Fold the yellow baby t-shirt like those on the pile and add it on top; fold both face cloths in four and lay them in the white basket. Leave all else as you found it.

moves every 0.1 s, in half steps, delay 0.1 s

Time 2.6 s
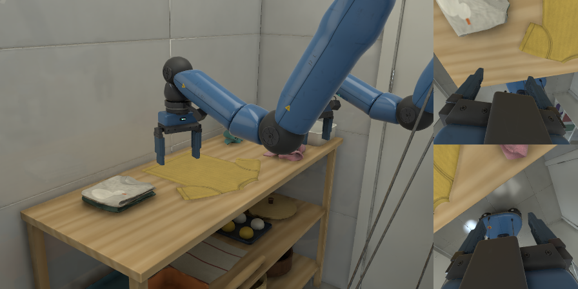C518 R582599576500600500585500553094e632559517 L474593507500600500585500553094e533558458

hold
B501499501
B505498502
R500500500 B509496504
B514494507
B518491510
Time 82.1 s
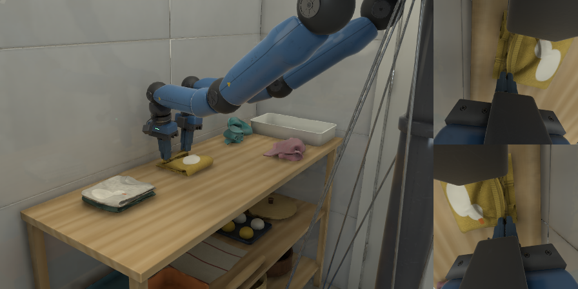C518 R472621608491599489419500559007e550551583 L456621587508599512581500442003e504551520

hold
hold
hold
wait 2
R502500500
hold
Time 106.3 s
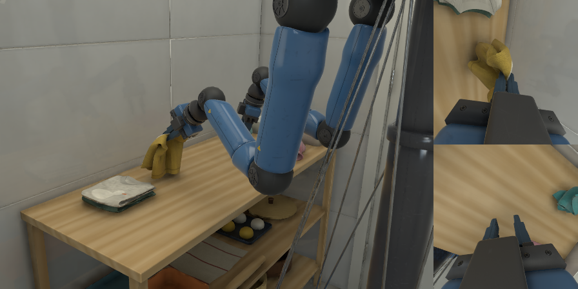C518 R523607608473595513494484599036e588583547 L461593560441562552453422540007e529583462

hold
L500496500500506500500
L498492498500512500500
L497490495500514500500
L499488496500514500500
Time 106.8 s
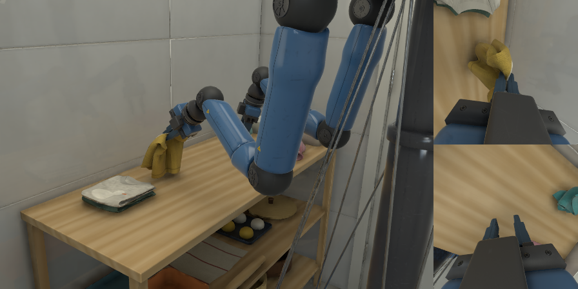C518 R523607608473595513494485599036e588583547 L460592560444562554455422542007e529583462

L496488497498514500500
L496490497498514500500
L496490497498516500500
L497490495498518500500
L495486493500520500500
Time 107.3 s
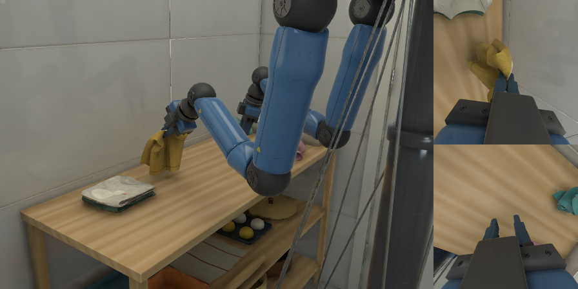C518 R523607608473595513494484599036e588583547 L460589559452563561461423550007e527583461

L493488493500520500500
L493488493498522500500
L493488493498522500500
L491490492498524500500
L491492492498524500500
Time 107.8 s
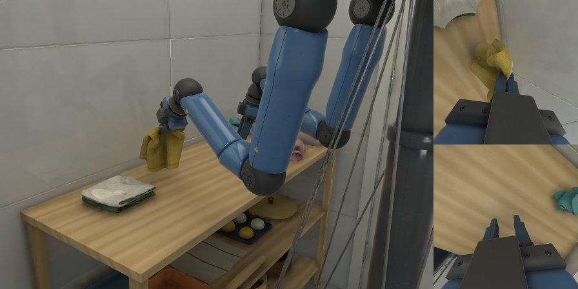C518 R523607608473595513494484599036e588583547 L458586557465564568471423557007e524583461

L491492492498526500500
L492494490498526498500
L490496490498528500500
L490498490498530500500
L488498488498530500500
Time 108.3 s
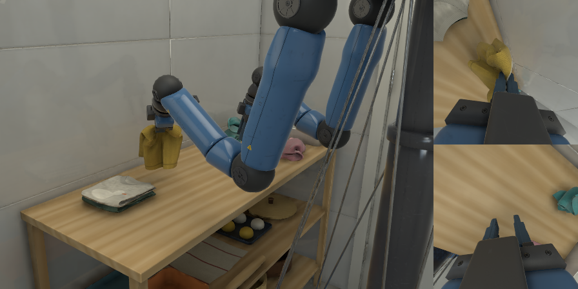C518 R523607608473595513494484599036e588583547 L455585555483566574486424564007e518582463

L486498487498528500500
L486498487498528500500
L486498487498528502500
L486498487498528502500
L486500487498526500500
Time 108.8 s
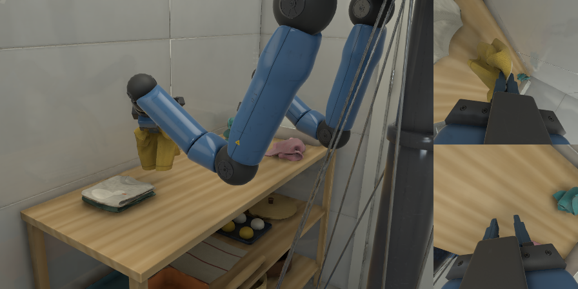C518 R523607608473595513494484599036e588583547 L452584551504567574504426567007e509579466

L486500487498524500500
L488498490498524500500
L488498490498522500500
L488500490498520502500
L488500490498518502500
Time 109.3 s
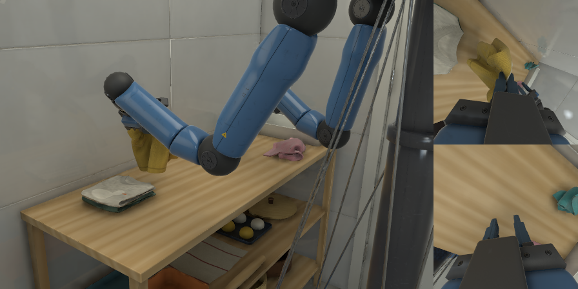C518 R523607608473595513494484599036e588583547 L448584548521568570520427565007e499574469

L488498490498518500500
L490498490498518500500
L490500490498516502500
L490500490500514502500
L492498490500514500500
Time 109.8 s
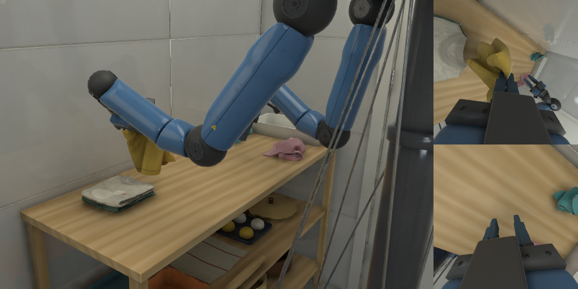C518 R523607608473595513494484599036e588583547 L445584545532569565531428562007e492570471

hold
hold
L500500500
hold
hold
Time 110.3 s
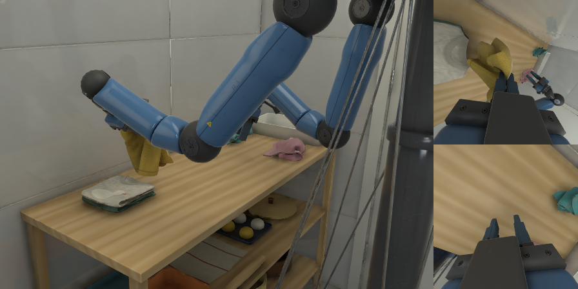C518 R523607608473595513494484599036e588583547 L444584544536569562535428560007e490568472

hold
L500498500500502500500
hold
L500500500
hold
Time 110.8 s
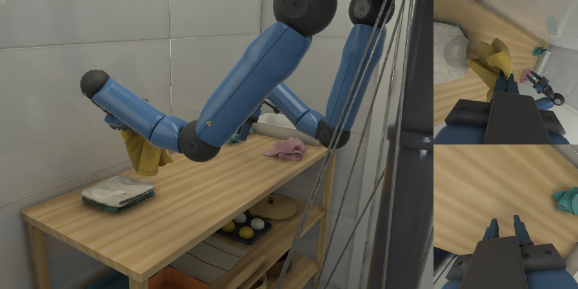C518 R523607608473595513494484599036e588583547 L443584544536569562535428560007e489568472

hold
hold
hold
hold
L500498498
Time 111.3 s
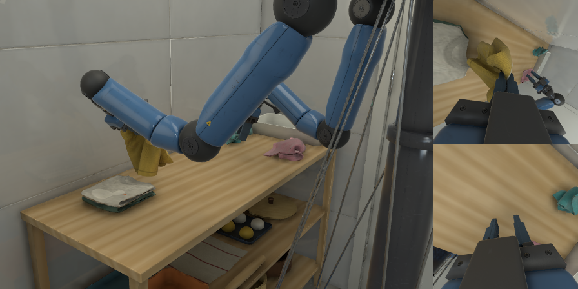C518 R523607608473595513494484599036e588583547 L443584544536569562535428560007e489568472

hold
hold
L500500500
hold
hold
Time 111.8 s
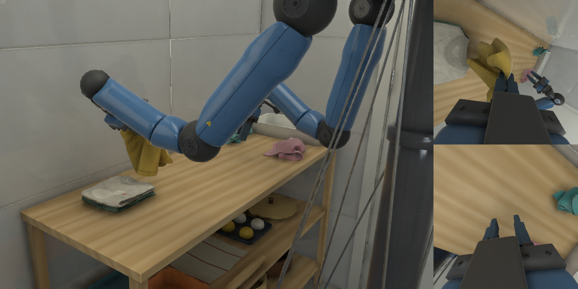C518 R523607608473595513494484599036e588583547 L443584544536569562535428560007e489568472

hold
hold
hold
hold
hold
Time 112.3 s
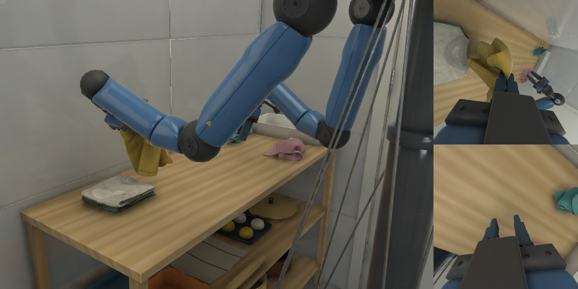C518 R523607608473595513494484599036e588583547 L443584544536569562535428560007e489568472

hold
hold
hold
hold
hold
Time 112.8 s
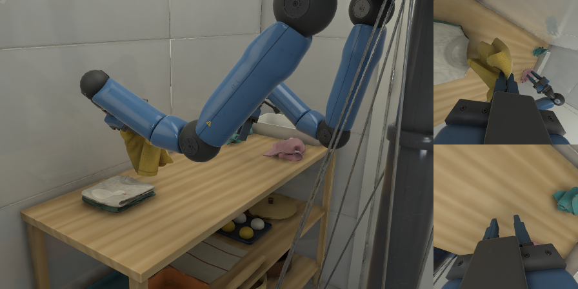C518 R523607608473595513494484599036e588583547 L443584544536569562535428560007e489568472

hold
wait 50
L500502498
L498506498
L499506496
L497506493
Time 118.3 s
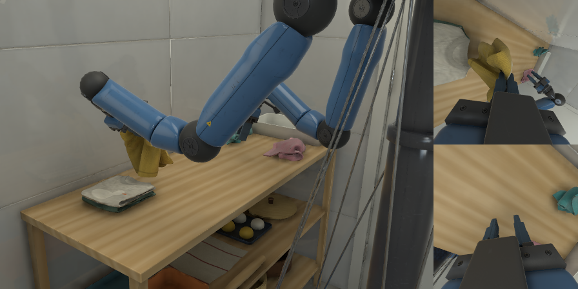C518 R523607608473595513494484599036e588583547 L443585544536569562535428560007e489568471

L497506493
L497508493500498500500
L496508491
L494506489
L492506486
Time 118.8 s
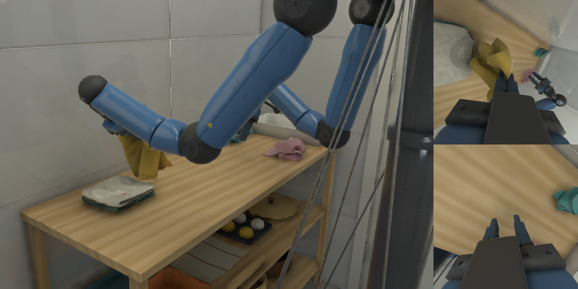C518 R523607608473595513494484599036e588583547 L442587542536569563535428560007e490568470

L493506484
L492506480
L488506477
L485506473502500498500
L483506470
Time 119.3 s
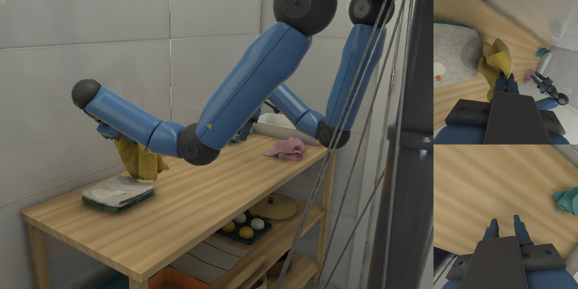C518 R523607608473595513494484599036e588583547 L439589537536569563534428560007e489569468

L483508470
L483510470
L484514468502500498500
L482516468
L482518468502500498500
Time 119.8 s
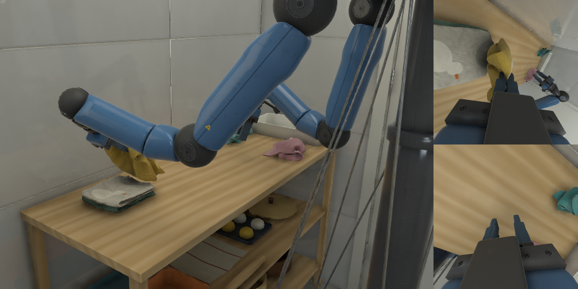C518 R523607608473595513494484599036e588583547 L435592528537567564533426559007e487568465

L482520468502500498500
L482522468502500498500
L483522472
L487524473502500500500
L488526475504500499500
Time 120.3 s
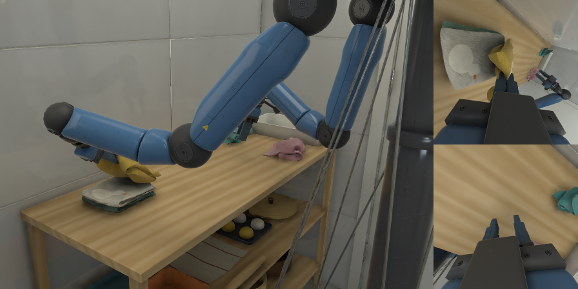C518 R523607608473595513494484599036e588583547 L429598520538566565532425557007e484567461

L488526477
L488524479
L491522482502500500500
L492520486502500498500
L494518489
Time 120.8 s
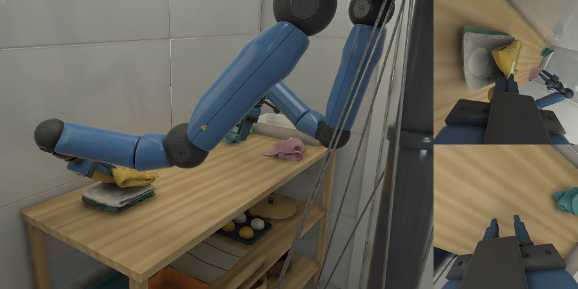C518 R523607608473595513494484599036e588583547 L427605514538563567531423555007e482566458

L494518491
L496516491
L496514491502500500500
L497514493
L497512493
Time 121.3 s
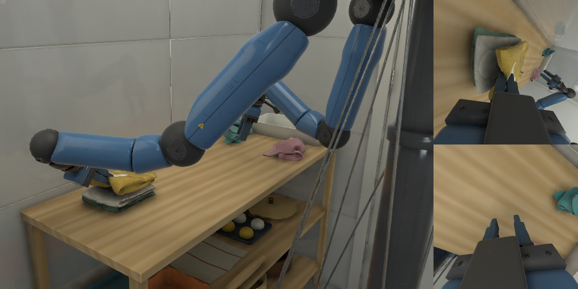C518 R523607608473595513494484599036e588583547 L425610512539562568531422554007e481565457

L497512495
L496510497500500500500
L498510498
L500508498
L500504498
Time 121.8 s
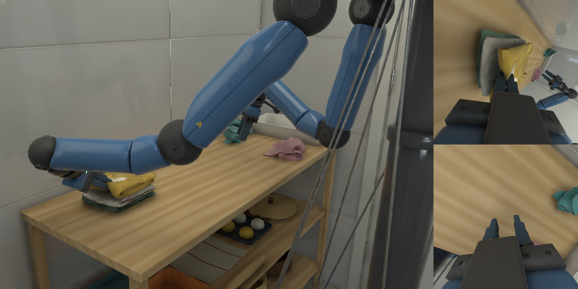C518 R523607608473595513494484599036e588583547 L424613511539562568531422554007e479564457

hold
L500500500
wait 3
L500500500502500498500
hold
L500504500
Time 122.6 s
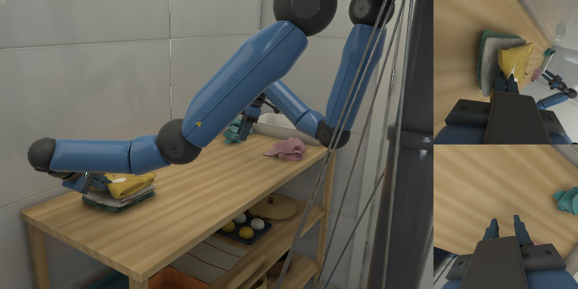C518 R523607608473595513494484599036e588583547 L424614511539561568530421553007e479564457

L500506500
L500504500500502500500
L500502500500502500503
hold
L500500500500500500513
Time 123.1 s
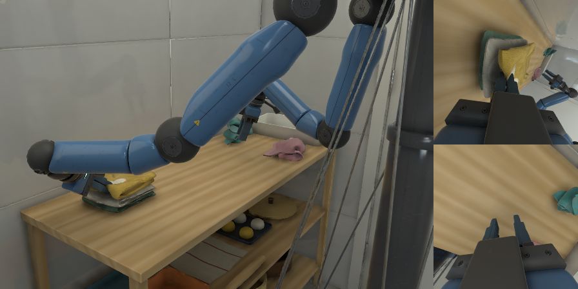C518 R523607608473595513494484599036e588583547 L424615511540561568531421553007e478563457

hold
hold
hold
L500498498500500500510
hold
hold
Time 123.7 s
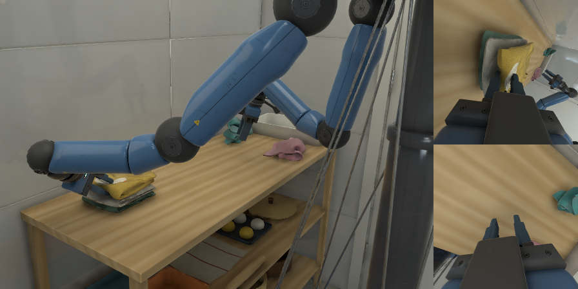C518 R523607608473595513494484599036e588583547 L424614511540561568531421553030e478563457

hold
L498500500
L498500498
L497498495500500500504
L495498493
L494498491500500500505
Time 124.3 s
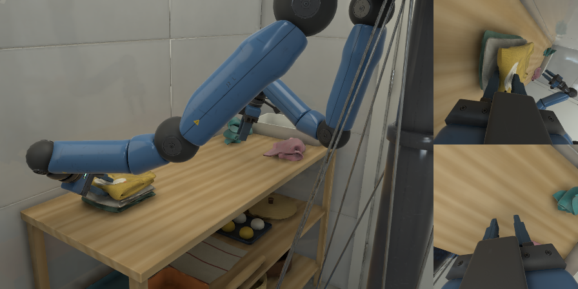C518 R523607608473595513494484599036e588583547 L424614510540561568531421553030e477562457

L494498487
L493498484498500502500
L489496482
L488494479498500502500
L488492479
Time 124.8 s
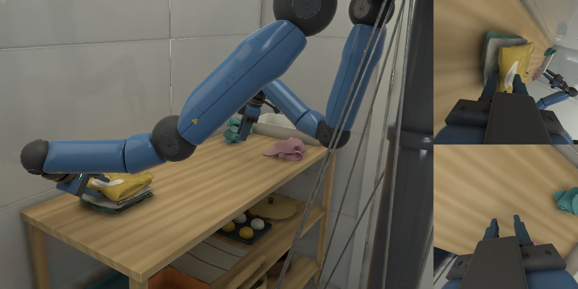C518 R523607608473595513494484599036e588583547 L422614507540562568531421553035e476561455

L489490482498500502500
L491490484
L494486489497500504500
L497480493496500509500
L499474496495498513500
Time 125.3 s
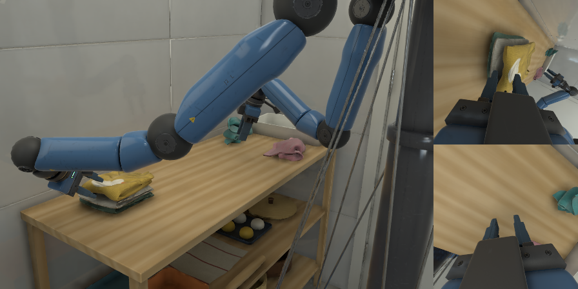C518 R523607608473595513494484599036e588583547 L419611502539564566533423555035e475560454

L499466496495498513500
L499464496494500513500
L500468498494500513500
L500474500494500513500
L502480500491498517500
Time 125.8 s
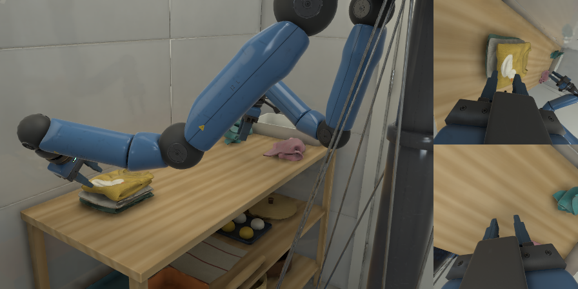C518 R523607608473595513494484599036e588583547 L418603501529572563541431559035e481565454

L504482503486496520500
L507484503484496521500
L511486506486496522500
L513488506486496520500
L515488509484496519500
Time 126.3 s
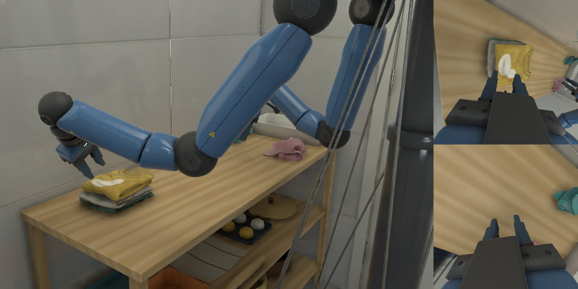C518 R523607608473595513494484599036e588583547 L420598502513583554551448569035e488571456

L517490509484496521500
L520494512484496521500
L522496514486496520500
L516496511489498516500
L507498505494498509500
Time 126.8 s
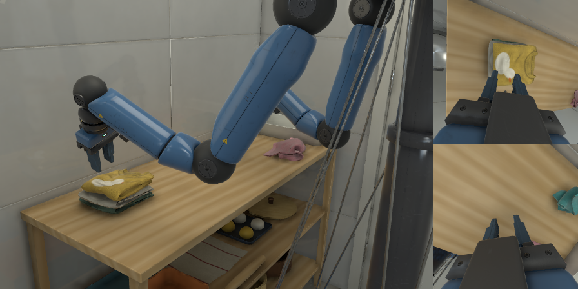C518 R523607608473595513494484599036e588583547 L425596504494591541556469577035e498576459

L502500500
hold
hold
L497506506494500499500
L496512511486498497497
